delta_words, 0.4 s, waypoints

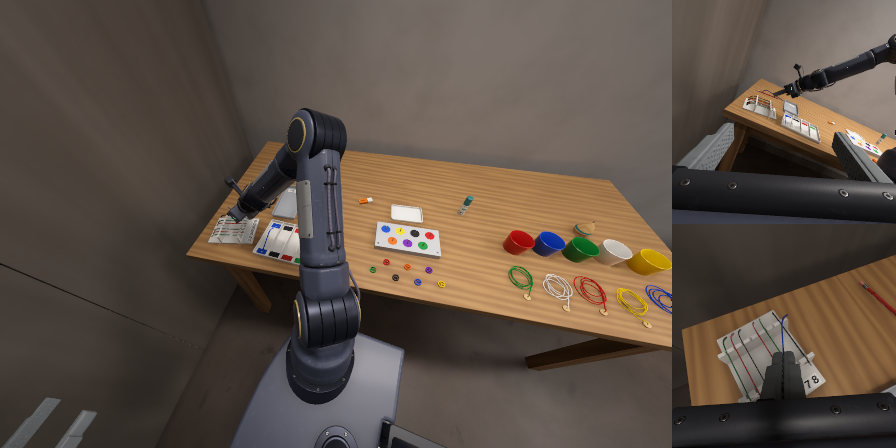R -361 620 558, -58 72 38, 51 -3 86, 0. L -458 496 -10, 18 7 98, 93 -33 -14, 110. Camera 725, 0 78 63, 100 0 0

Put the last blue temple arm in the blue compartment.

R right 48 down 3 near 31 tipaway 3 cw 35 tipleft 2 close 1 L right 0
